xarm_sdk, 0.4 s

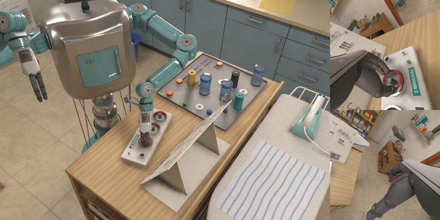R 442 -273 443, 0 0 -100, 100 0 0, 96, tips 15 -12 123, 21 106 124, 4 106 125. L 517 64 67, 0 0 -100, -94 33 0, 39, tips 15 -21 125, 24 -73 125, 6 -76 126. Base. Camera 1342 -221 1142, -63 29 -72, 43 90 0
right.set_servo_cartesian([442.2, -272.6, 443.2, 179.9, 0.0, 90.1])
right.set_gripper_position(850)
right.move_thumb(15.0, -12.0, 123.1)
right.move_index(21.2, 105.6, 124.3)
right.move_middle(4.0, 106.3, 125.3)
left.set_servo_cartesian([516.9, 64.2, 66.7, 179.9, -0.1, -109.4])
left.set_gripper_position(345)
left.move_thumb(15.4, -20.6, 124.5)
left.move_index(23.8, -73.1, 125.2)
left.move_middle(6.5, -76.0, 125.6)
base.move(0.0, 0.0, 0.0)

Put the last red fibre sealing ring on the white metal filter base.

right.set_servo_cartesian([442.3, -272.8, 443.1, 179.9, 0.0, 90.1])
left.set_servo_cartesian([517.4, 66.3, 62.6, 180.0, -0.1, -109.4])
left.set_gripper_position(202)
left.move_thumb(15.4, -26.1, 123.1)
left.move_index(23.3, -71.4, 125.7)
left.move_middle(6.5, -71.0, 124.4)
base.move(0.0, 0.1, 0.0)
